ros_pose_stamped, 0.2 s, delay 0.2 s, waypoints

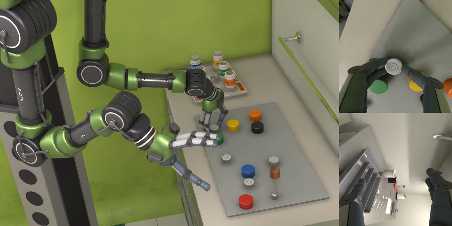R 531 -258 405, 98 -6 -20, 20 -2 98, 126, tips 0 -75 146, 12 74 147, -12 74 147. L 365 375 28, 0 0 -100, 55 84 0, 26, tips 0 20 142, 12 -23 146, -12 -23 145. Base. Camera 836 -1210 1246, -31 76 -57, 95 31 -10
right_pose: {position: {x: 0.5314, y: -0.2576, z: 0.4045}, orientation: {x: 0.567, y: 0.529, z: 0.432, w: 0.460}}
right_gripper: {position: 0.1261}
right_thumb: {thumb_x: 0.0000, thumb_y: -0.0749, thumb_z: 0.1456}
right_index: {index_x: 0.0115, index_y: 0.0737, index_z: 0.1467}
right_middle: {middle_x: -0.0115, middle_y: 0.0737, middle_z: 0.1467}
left_pose: {position: {x: 0.3654, y: 0.3753, z: 0.0279}, orientation: {x: 0.286, y: 0.958, z: 0.002, w: 0.000}}
left_gripper: {position: 0.0258}
left_thumb: {thumb_x: 0.0000, thumb_y: 0.0196, thumb_z: 0.1422}
left_index: {index_x: 0.0115, index_y: -0.0235, index_z: 0.1455}
left_middle: {middle_x: -0.0115, middle_y: -0.0232, middle_z: 0.1455}
base: {forward: 0.0000, left: 0.0000, turn_left: 0.000}

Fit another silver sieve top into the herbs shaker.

right_pose: {position: {x: 0.5315, y: -0.2574, z: 0.4046}, orientation: {x: 0.572, y: 0.530, z: 0.429, w: 0.456}}
right_index: {index_x: 0.0115, index_y: 0.0736, index_z: 0.1468}
right_middle: {middle_x: -0.0115, middle_y: 0.0736, middle_z: 0.1468}
left_pose: {position: {x: 0.3641, y: 0.3831, z: 0.0450}, orientation: {x: 0.286, y: 0.958, z: -0.001, w: -0.001}}
left_gripper: {position: 0.0108}
left_thumb: {thumb_x: 0.0000, thumb_y: -0.0177, thumb_z: 0.1187}
left_index: {index_x: 0.0115, index_y: 0.0136, index_z: 0.1280}
left_middle: {middle_x: -0.0115, middle_y: 0.0129, middle_z: 0.1285}
base: {forward: 0.0001, left: 0.0001, turn_left: 0.000}
